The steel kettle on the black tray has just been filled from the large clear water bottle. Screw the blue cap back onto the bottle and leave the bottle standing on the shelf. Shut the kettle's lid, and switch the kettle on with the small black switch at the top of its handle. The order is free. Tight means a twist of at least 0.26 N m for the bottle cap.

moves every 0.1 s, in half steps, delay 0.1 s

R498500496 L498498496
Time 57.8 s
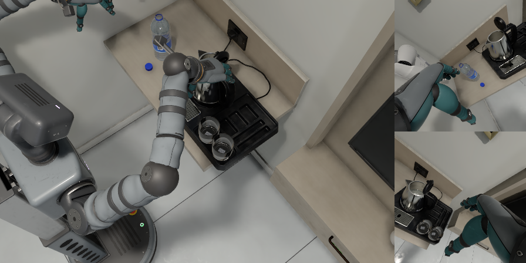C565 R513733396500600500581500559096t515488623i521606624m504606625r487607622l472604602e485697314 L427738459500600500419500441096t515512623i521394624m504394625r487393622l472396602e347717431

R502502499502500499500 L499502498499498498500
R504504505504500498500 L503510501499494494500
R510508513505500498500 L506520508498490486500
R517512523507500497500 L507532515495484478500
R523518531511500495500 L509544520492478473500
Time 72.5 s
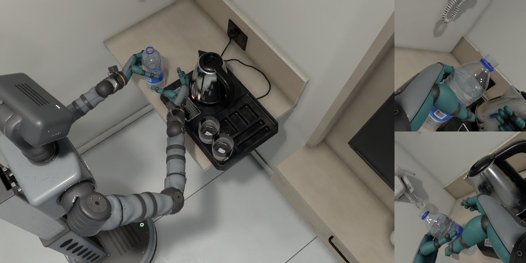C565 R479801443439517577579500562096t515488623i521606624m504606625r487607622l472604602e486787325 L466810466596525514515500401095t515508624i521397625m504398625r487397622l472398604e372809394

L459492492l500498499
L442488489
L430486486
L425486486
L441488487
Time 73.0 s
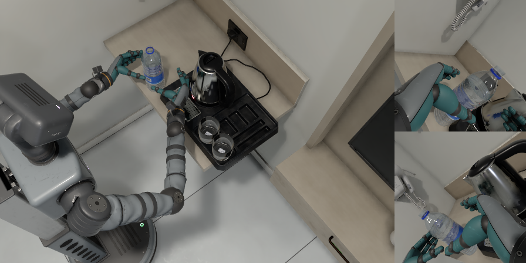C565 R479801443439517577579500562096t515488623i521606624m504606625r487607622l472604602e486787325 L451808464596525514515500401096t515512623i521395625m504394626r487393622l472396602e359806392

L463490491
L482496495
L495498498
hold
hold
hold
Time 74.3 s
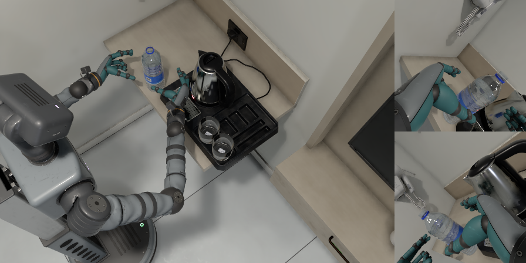C565 R479801443439517577579500562096t515488623i521606624m504606625r487607622l472604602e486787325 L444806463596525514515500401096t515512623i524394624m506394626r490459585l478456591e350802389

Lr500500495l499499490
Lt500498501i500502501m500503500l500500497
L500500500504502505500t500492501i500508501m500508500
L500500504507504510500t500489501i500511501m500512500
L503500512514506520500t500488501i500510500m500511500
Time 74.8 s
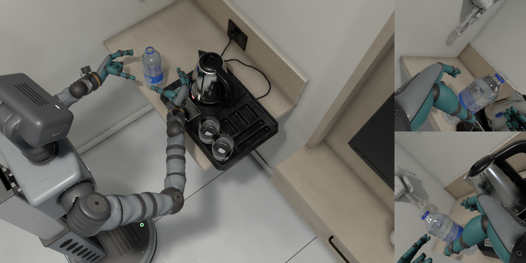C565 R479801443439517577579500562096t515488623i521606624m504606625r487607622l472604602e486787325 L444806463595526514514501401096t515509624i524397625m506397626r490460567l479461560e350802390

L506500517520508528500t500488500m500511500
L505500522525510535500t500488500i500507499m500512500
L506502524527512540500t500488500i500511500m500512500
L509502524528512542500t500495500i500511500m500505500e492462574
L508504523528512542500t500496500i500504500m500504500
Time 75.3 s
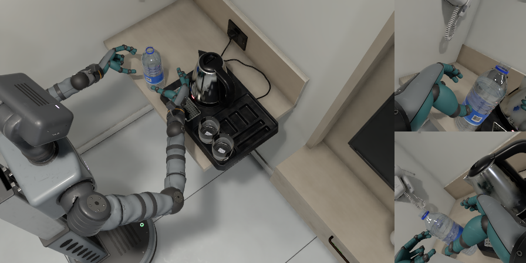C565 R479801443439517577579500562096t515488623i521606624m504606625r487607622l472604602e486787325 L445808468588546513504520402065t515492624i524410625m506413626r490460566l479461560e347796404

L508502523528512542500t500501500m500501500
L510502522530512541500t500493500i500502500m500505499r500499499l500500499
L510504522530512541500t500499500i500502500m500501500l501500500
L510504522528512542500t500494500i500503500m500503500r500500499
L510504522526514543500t500502500i500501500m500499500r500500501
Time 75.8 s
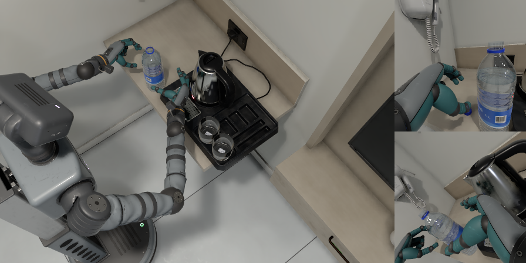C565 R479801443439517577579500562096t515488623i521606624m504606625r487607622l472604602e486787325 L447810476562575523477545414050t515485625i524419626m506421625r490460566l479461559e348786421

L510506522524516539500
L509512520519520537500
L512518517509526535500
L512524517500532533500
L512528517492536530500
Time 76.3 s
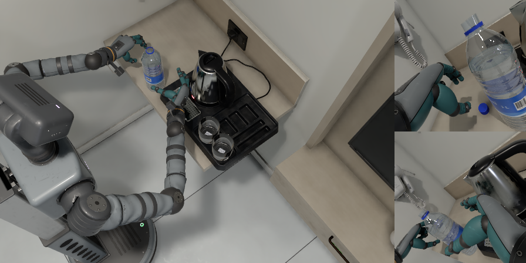C565 R479801443439517577579500562096t515488623i521606624m504606625r487607622l472604602e486787325 L450814483535589530444546430051t515486625i524420626m506420625r490460567l479461560e354775433

L513526514490536526500
L512524512488534523500
L511526510488534523500
L514530507489536525500
L517532499489536525500
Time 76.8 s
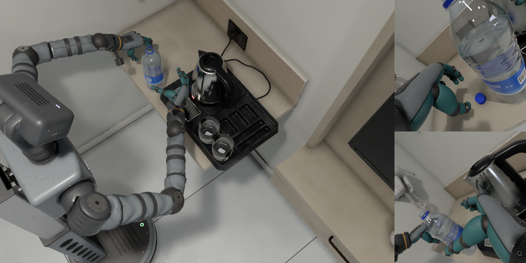C565 R479801443439517577579500562096t515488623i521606624m504606625r487607622l472604602e486787325 L452823488517598512416521451052t515487625i524420626m506420625r490460567l479461560e365766442

L516532491488532523500
L510528489492524517500
L504520489496516511500
L500510491498510505500
hold
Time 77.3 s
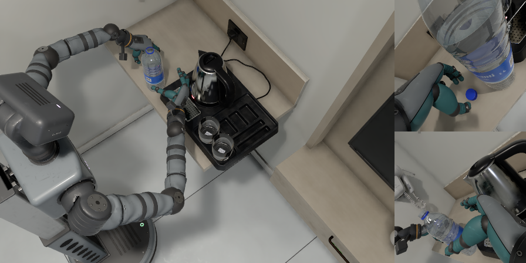C565 R479801443439517577579500562096t515488623i521606624m504606625r487607622l472604602e486787325 L455832487501600501404501474052t515487625i524420626m506420625r490460567l479461560e379769443

hold
hold
L501504497t500499500i500501500
L501512497t500494500i500503500m500502500r500500499l500500499
L498524496t500498500l499500500
L498532496t500497500
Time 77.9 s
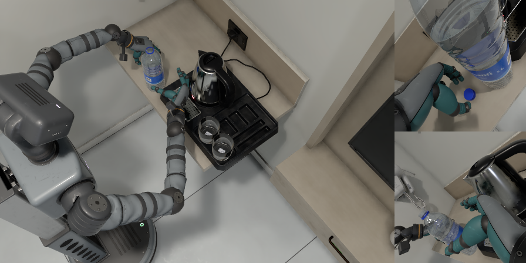C565 R479801443439517577579500562096t515488623i521606624m504606625r487607622l472604602e486787325 L455834487500600500403500475050t515485625i524421626m506420625r490460566l479461560e381770443

L498536496t500492498i500505499m500505499r500500498l500500499
L499534498t500499500i500501500m500501500r500500501l501500500
L501524497t500494500i500504500m500503500r500500499l501500499
L498514496t500504501i500498501m500499501r500500501l500500501
L498506495i500499500
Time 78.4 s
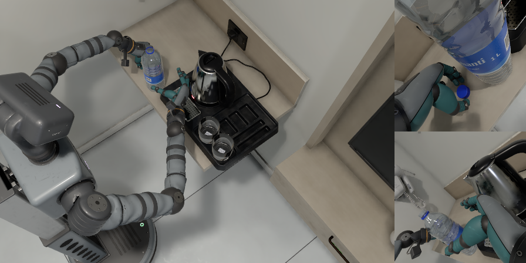C565 R479801443439517577579500562096t515488623i521606624m504606625r487607622l472604602e486787325 L455843487500600500403500475040t515480624i524425625m506424625r490460565l479461559e385774441

hold
hold
Lt500496500i500504500m500503500
Lt500494500i500505500m500505500
Li500505500m500505500
Lt500495500i500505500m500505500
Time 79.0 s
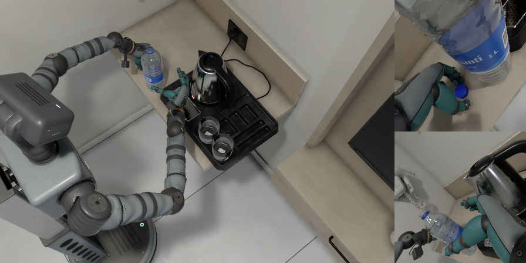C565 R479801443439517577579500562096t515488623i521606624m504606625r487607622l472604602e486787325 L455844487500600500403500475038t515480625i524427625m506426626r490460566l478461560e385775440

Lt500495500i500505500m500505500
Li500505500m500505500
Lt500495500i500505500m500506500
Lt500500499i500505500m500500499
L498498496i500503500
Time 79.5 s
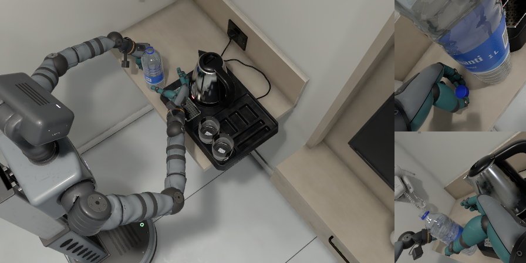C565 R479801443439517577579500562096t515488623i521606624m504606625r487607622l472604602e486787325 L455844487500600500403500475027t515475625i524434626m506432626r490460566l478461560e385775440

Lt500492498i499502499m500504498l500500499
Lt501486497i499504498m500507498r500500497l501500497
Lt501488498i499503499m500506499
Lt501489498i499504499r500500497
Lt501489498m500507498r500500497l501499497
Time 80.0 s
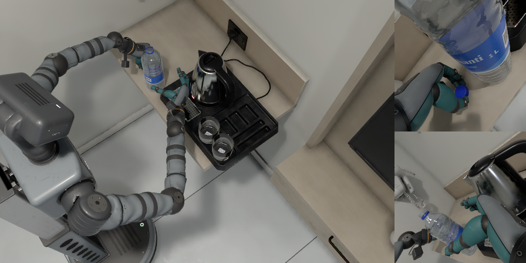C565 R479801443439517577579500562096t515488623i521606624m504606625r487607622l472604602e486787325 L455844487500600500403500475025t515474624i524435625m506432625r490460564l479461557e385775440

Li499505499r500500497
hold
Lr500500497l500500498
L498496496
L498484496
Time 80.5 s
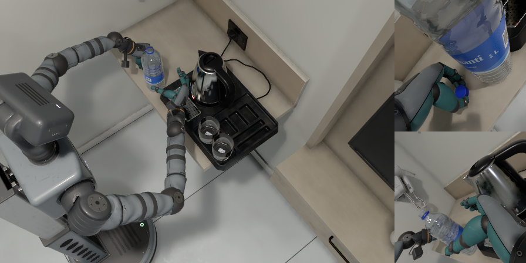C565 R479801443439517577579500562096t515488623i521606624m504606625r487607622l472604602e486787325 L455844487500600500403500475025t515474625i523435626m506432625r490460560l479460554e385775440

L498468496r499499498l500499498
L498444496
L498422496
L498402496t500489497i500504499r500499499l500499499e482456519
R497500499 L500392496
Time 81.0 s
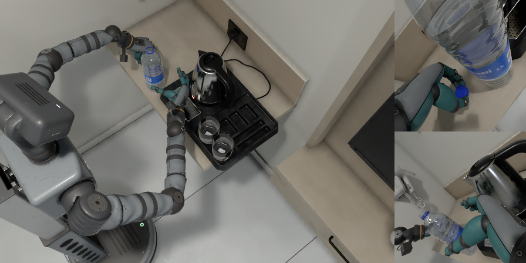C565 R479801443439517577579500562096t515488623i521606624m504606625r487607622l472604602e486787325 L455832487500600501403500475025t515474625i523435626m506432625r490459557l479459552e380770443

R491504509501498502500 L500390496498492501500
R485508520 L500390496498484501500t501487497i499505499m500508498r500499499
R476514535503500501500 L498394496500472500500t501485496i499506498m500509497
R470520545503500503500 L498398496500460500500r500499499
R466520546503498503500e468488565 L499400498500450500500
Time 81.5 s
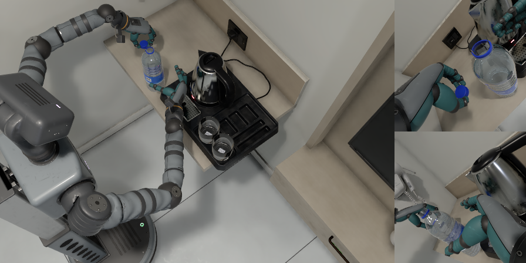C565 R476803449438516577578500563096t515488623i521606624m504606625r487607622l472604602e483787331 L455803487500600500407500463024t515473624i524436626m506432626r490458556l478458551e374758446

R468516545503498503500t500503501i500498501m500497500r500497500l500498501e469478567 L500404496500444500500
R471512542t500507502m500499500r500496500e467480563 L503414492500442500500
R470508536t500511503i500496501m500498500l500498501e467482557 L506428489500440500500
R474502529t500501500i500499500 L505448482498440501500
R476500524i500499500m500498500 L507468477498440501500
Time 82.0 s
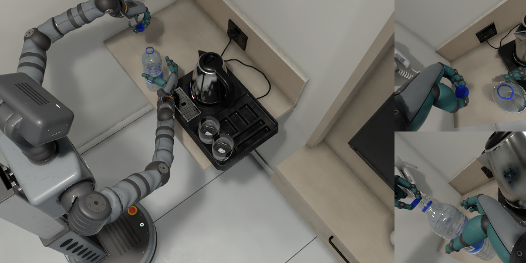C565 R467808462437512576577500564095t515494625i521603625m504605625r488603622l472602603e474784346 L455778486500600501439501421024t515473624i524436625m506432625r490457556l478458551e379750447

R481500517m500498500 L510486474500442500500
R486498508t500501500i500496500m500497500r500497500l500501500 L511498471500442500500
Rt500508500i500490500m500493500r500492500l500496502 L510502469500440500500e555492495
R498498495t500513500i500487500m500488500r500488500l500493503 L512502468500442500500e562492492
R498498495503500501500t500512500i500488500m500488500r500488500l501490504 L511500471500444500500
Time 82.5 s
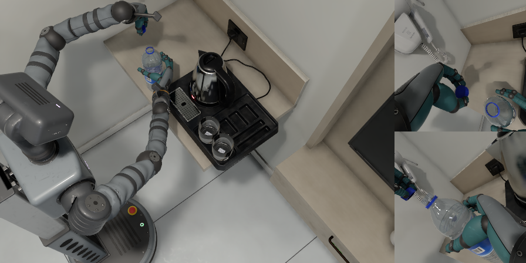C565 R464808467437513577577500564089t515495624i521598625m504601625r488600622l472602604e468781353 L458774480500600500492500400024t515473624i524436625m506432625r490457556l478458551e392748447

Rt500511500i500487500m500488500r500488500l500490503 L509500472500448500500e556486488
Rt500499500i500499500m500488500r500488500l500489501e495496504 L509502472500448500500e547448487
Rt500504500i500499500m500499500r500500499l499494500 L509502472498444501500e547428483
Rt501520500i500494500m500500499r500499500l499504499 L509498472500440500500e554428473
Rt502536497i500486499m500499499r500499500l500502499 L508498470500440500500e557438465
